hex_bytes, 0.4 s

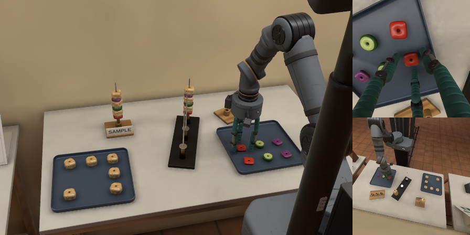R 249 912 1114, 1 100 0, -81 0 -59, 53. Base. Camera 939, 1 58 81, 100 -2 0

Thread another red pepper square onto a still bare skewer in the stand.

7FB8008527FF80D80EC89800800800
